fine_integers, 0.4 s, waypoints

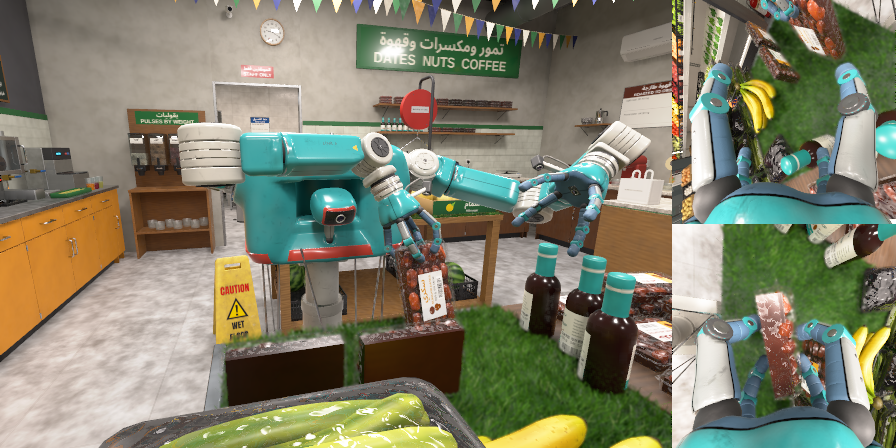R 362 117 174, 34 39 -85, 82 -57 7, 52, tips 0 -38 123, 24 0 121, 0 27 122, -32 0 123. L 458 306 252, 15 -80 -58, -96 1 -27, 126, tips 0 73 123, 73 0 123, 0 -73 123, -73 0 123. Camera 920 -199 369, -94 25 -22, 25 97 0
36209,11671,17439,-25171,-13536,-7499,5248,0,-3846,12260,2383,0,12112,0,2742,12170,-3196,0,12292,45827,30567,25154,15982,-18592,10881,12610,0,7274,12311,7282,0,12307,0,-7282,12307,-7282,0,12307

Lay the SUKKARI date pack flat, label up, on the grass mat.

35971,19952,14451,-21553,-16951,-11422,3757,0,-3297,12137,1137,0,11570,-100,1138,11568,-930,0,11407,45791,30552,25184,15980,-18600,10890,12610,0,7274,12311,7282,0,12307,0,-7282,12307,-7282,0,12307
